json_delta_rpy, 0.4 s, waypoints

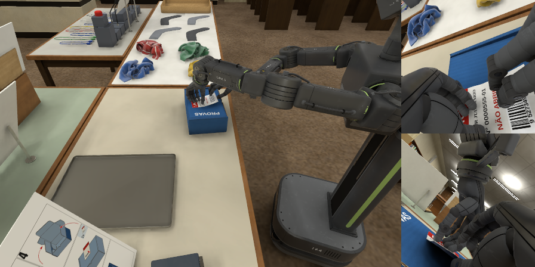R 630 51 111, 65 35 -67, 60 31 74, 20, tips 13 22 104, 19 54 105, 5 54 105, -9 34 51, -18 33 47. L 680 88 95, -16 1 -99, -80 58 14, 20, tips 13 -23 105, 18 -55 105, 3 -55 105, -10 -57 102, -23 -58 92. Base. Camera 398 902 642, 25 -72 -65, -94 -33 1

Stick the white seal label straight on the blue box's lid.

{"right": {"position": {"x": -0.9, "y": -0.7, "z": 0.6}, "grip": 0.31, "thumb": {"thumb_x": -0.5, "thumb_y": -3.7, "thumb_z": -0.5}, "index": {"index_x": 0.5, "index_y": 1.1, "index_z": 0.0}, "middle": {"middle_x": 0.0, "middle_y": 0.4, "middle_z": 0.0}, "ring": {"ring_x": 0.0, "ring_y": -0.3, "ring_z": 2.8}, "little": {"little_x": 0.8, "little_y": 0.0, "little_z": 1.4}}, "left": {"position": {"x": -0.5, "y": 0.5, "z": -0.7}, "grip": 0.26, "thumb": {"thumb_x": -0.4, "thumb_y": -0.1, "thumb_z": -0.3}, "index": {"index_x": 0.0, "index_y": -0.8, "index_z": 0.6}, "middle": {"middle_x": -0.1, "middle_y": -1.9, "middle_z": 0.9}, "ring": {"ring_x": 0.0, "ring_y": -0.7, "ring_z": 0.0}, "little": {"little_x": 0.0, "little_y": 0.1, "little_z": 0.0}}, "base": {"forward": 0.0, "left": -0.2, "turn_left": 0.0}}
